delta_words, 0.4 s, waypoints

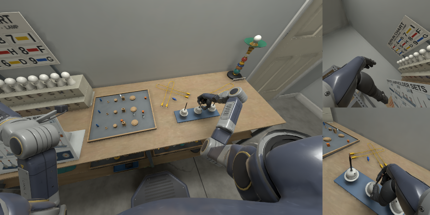R 261 612 459, -32 94 -12, -36 0 93, 5, tips 18 32 105, 18 62 106, 6 43 73, -10 40 65, -21 39 59. L -521 318 195, -76 62 19, 54 77 -36, 96, tips 15 12 123, 21 -106 124, 4 -106 125, -13 -107 122, -28 -104 102. Base. Head -11 54. Camera 711, 0 81 59, 100 0 0

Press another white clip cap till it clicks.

R down 28 near 1 tipnear 1 open 3t500498501i500503501m500500502r500500500l500500501 L right 0 tipaway 0 B500500500
